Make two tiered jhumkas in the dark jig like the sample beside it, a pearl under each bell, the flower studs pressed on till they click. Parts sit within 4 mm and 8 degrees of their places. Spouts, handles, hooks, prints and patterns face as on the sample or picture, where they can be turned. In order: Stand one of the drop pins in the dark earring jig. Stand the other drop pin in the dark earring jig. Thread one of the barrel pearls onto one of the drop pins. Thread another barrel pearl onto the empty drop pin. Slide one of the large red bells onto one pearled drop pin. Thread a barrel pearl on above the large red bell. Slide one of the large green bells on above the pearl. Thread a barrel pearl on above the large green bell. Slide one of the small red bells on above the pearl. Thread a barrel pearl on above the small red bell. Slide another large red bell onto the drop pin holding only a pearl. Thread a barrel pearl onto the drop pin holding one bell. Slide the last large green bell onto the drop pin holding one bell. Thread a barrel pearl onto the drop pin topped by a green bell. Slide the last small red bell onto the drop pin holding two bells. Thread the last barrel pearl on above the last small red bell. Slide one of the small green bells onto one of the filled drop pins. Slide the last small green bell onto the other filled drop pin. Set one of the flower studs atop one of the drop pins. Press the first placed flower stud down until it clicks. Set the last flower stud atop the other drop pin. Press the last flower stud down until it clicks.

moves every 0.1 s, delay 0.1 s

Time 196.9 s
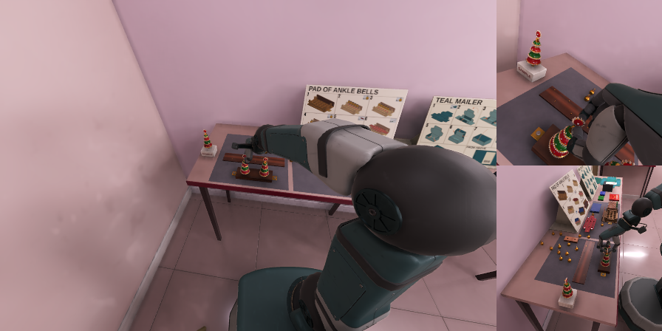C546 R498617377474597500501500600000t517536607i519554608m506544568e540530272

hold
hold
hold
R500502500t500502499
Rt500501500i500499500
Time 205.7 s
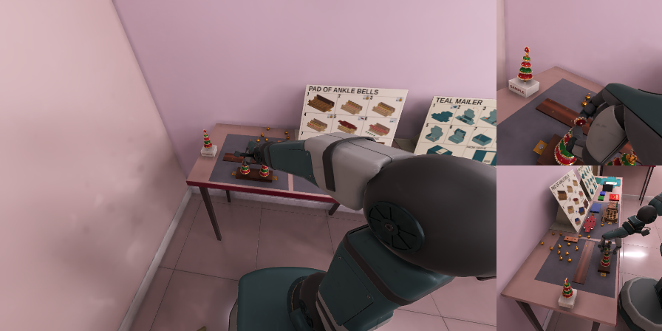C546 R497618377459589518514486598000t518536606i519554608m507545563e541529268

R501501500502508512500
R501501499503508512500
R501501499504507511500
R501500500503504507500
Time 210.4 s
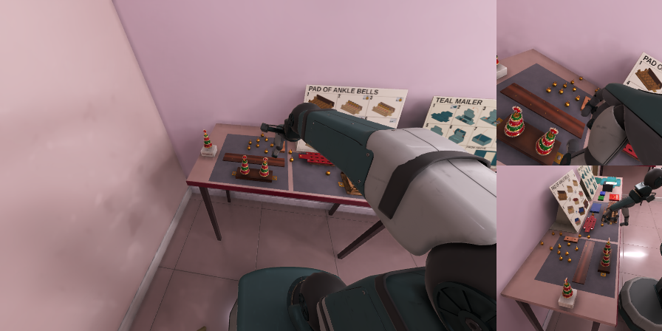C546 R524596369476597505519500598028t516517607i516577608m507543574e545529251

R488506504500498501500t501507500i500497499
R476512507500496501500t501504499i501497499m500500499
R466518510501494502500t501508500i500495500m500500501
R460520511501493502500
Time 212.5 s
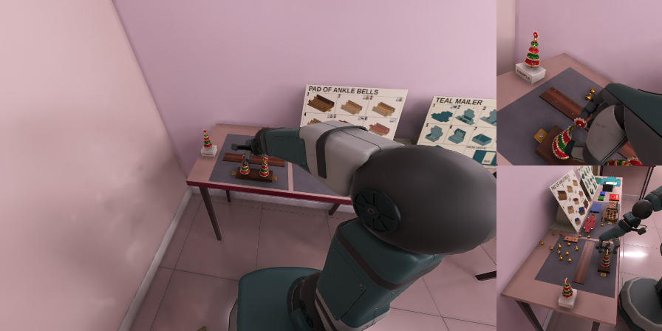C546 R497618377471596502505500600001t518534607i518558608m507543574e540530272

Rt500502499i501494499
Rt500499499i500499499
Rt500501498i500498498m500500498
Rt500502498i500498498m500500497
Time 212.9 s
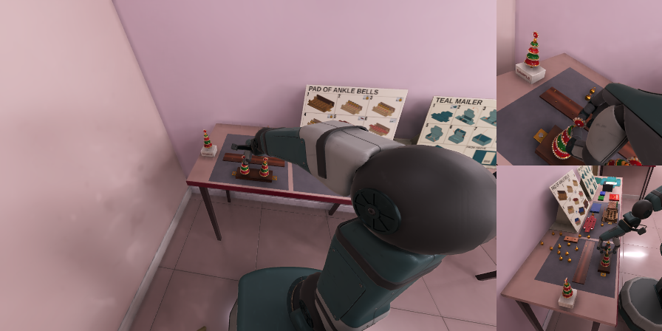C546 R497618377471596502505500600000t518534606i519554608m507543574e540530272

Rt500504498i500497498
R500499500t500503499m500500497
R500497500m500500497
Ri501497499m500500497
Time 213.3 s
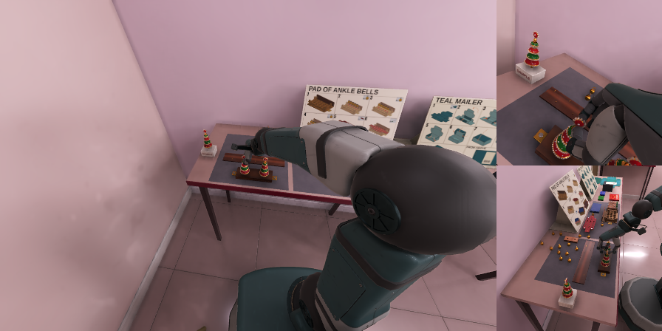C546 R497618377471596502505500600000t518535606i519553607m507543571e540530272

Rt501503499m500500497
Rm500500497
hold
Ri500496498m500501497
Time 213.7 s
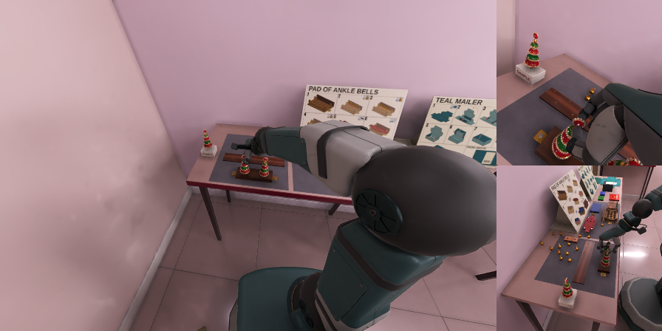C546 R497617377471596502505500600000t518535606i520553608m507544567e540530272

hold
R502500499504500501500
R503500499508499501500
R503499498509499502500
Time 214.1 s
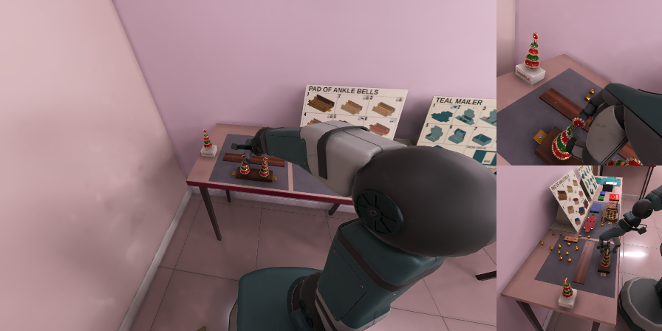C546 R497617377470595504505498600000t518535606i519553608m507544565e540529271

R501499499509500503500
R501500499506503505500
R501501500502506507500
R501501500501507508500
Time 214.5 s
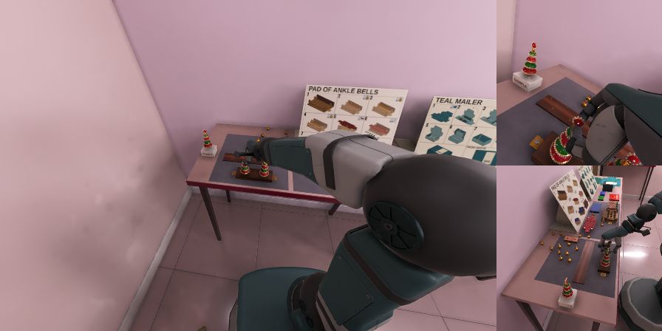C546 R498617377466593515506486599000t518535606i519553608m507544564e541529268

R501501499501507509500
R501500499502507509500
R501500499502506508500
R501501500501504505500
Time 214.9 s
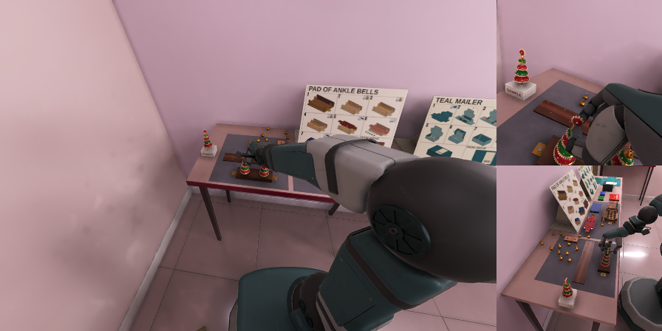C546 R498617377455587521519486597000t518535606i519553608m507544564e541529267

hold
R500500500
hold
R500500500500499499500
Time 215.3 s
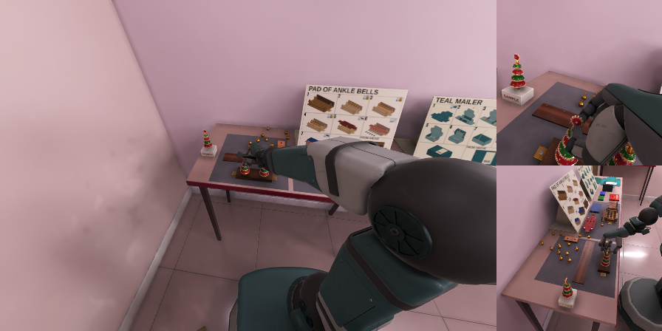C546 R498617377453585523522486597000t518535606i519553608m507544564e541529267

R499499501499496495500
R498499502498493491500
R499499501499495493500
R500499500
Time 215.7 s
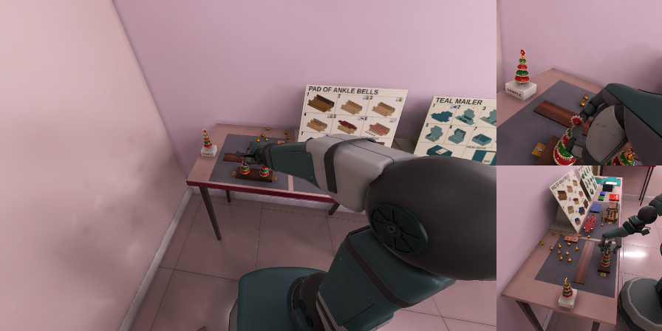C546 R498618377460590518514486598000t518535606i519553608m507544564e541529268

hold
R500499500500500500500
hold
R500500500
R500501500
R500502500
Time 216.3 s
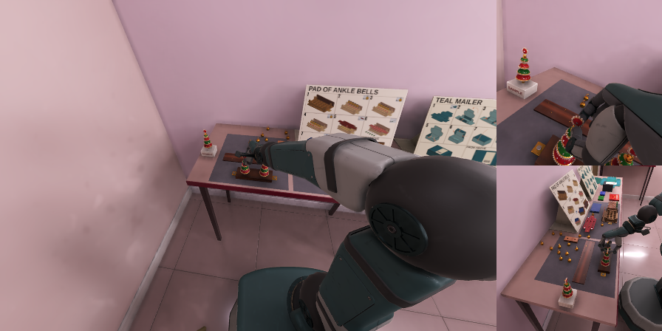C546 R497617377460590518514486598000t518535606i519553608m507544564e541529268

hold
Ri501497499
R500500501t500501500i500499500
Rt500499500i500501500
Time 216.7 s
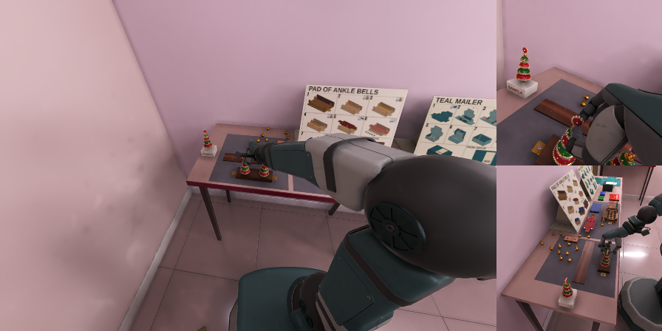C546 R497618377460590518514486598000t518535606i519553608m507544564e541529268

R500500500t500496501i499503500
Rt500494501i499506500
Rt499492500i498513500m500498503
Rt500496499i499510499m500498504
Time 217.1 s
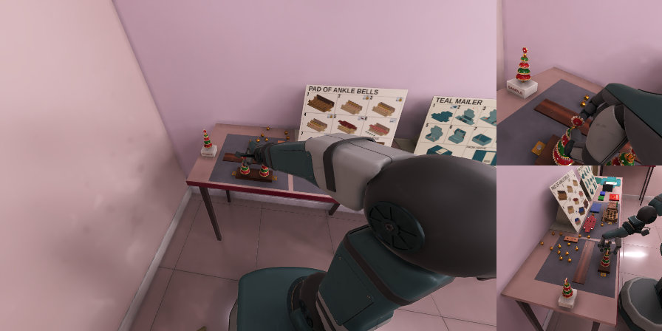C546 R497618377460590518514486598007t518529607i518559608m507544565e541529268

Rt499499499m500499507
R500498500m500500506
R502488500m499501505
R506476499499501499500t499494500i499507500
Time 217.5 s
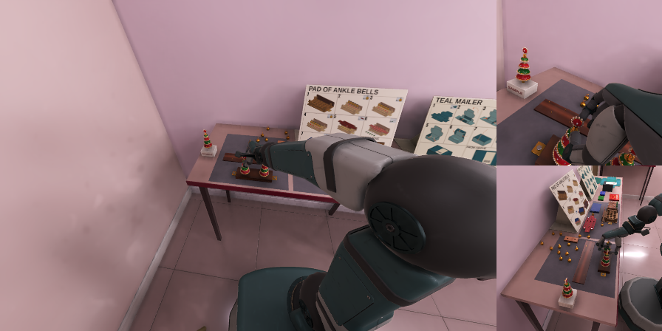C546 R498616377460590519514486598011t517528606i518565607m507543572e542529267

R518472494497501497500t499489502i499512500m500501502
R530473491495502494500t499489502
R539474488493503492500t499494500i499506500
R543475488492503492500
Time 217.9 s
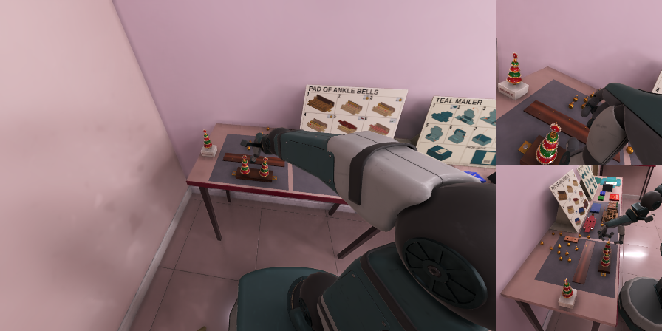C546 R509604373467593514516491598028t516517608i516577607m506544574e544529257

R540478489492503493500
R534482491493502494500
R524488494495501496500
R514494497497501498500
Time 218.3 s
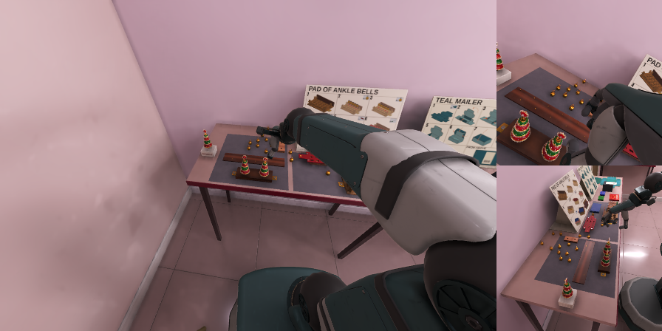C546 R522597369475597506519499598028t516517606i516577608m507544574e545529251

R507498499
hold
hold
hold
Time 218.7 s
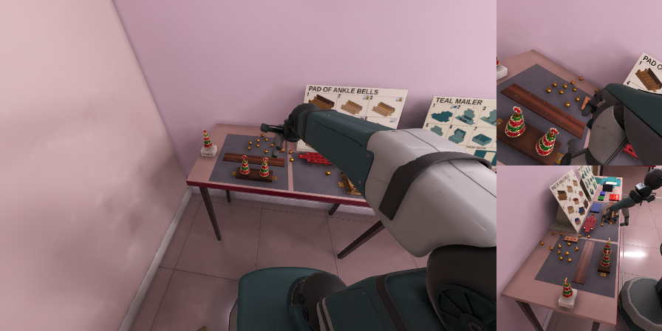C546 R524596369476597505520500598028t516517606i516577608m507544574e545529251

hold
hold
hold
hold
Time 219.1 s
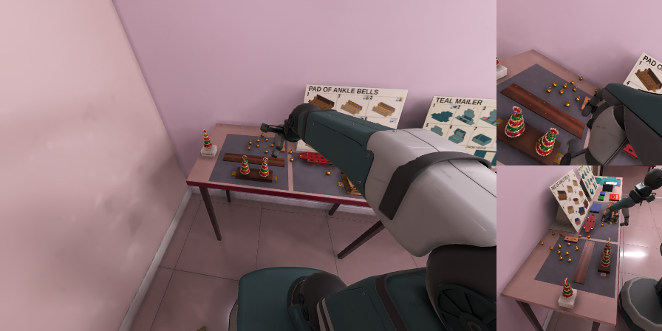C546 R524596369476597505520500598028t516517606i516577608m507544574e545529251

hold
hold
hold
hold
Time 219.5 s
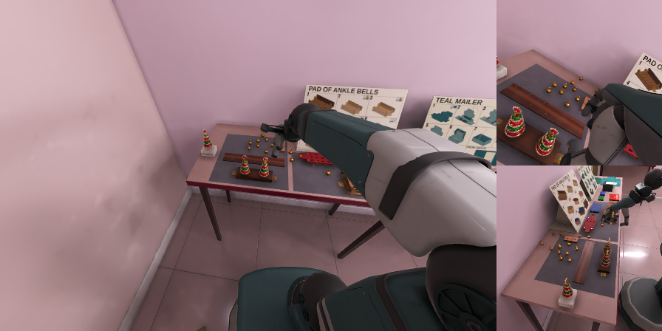C546 R524596369476597505520500598028t516517606i516577608m507544574e545529251

done
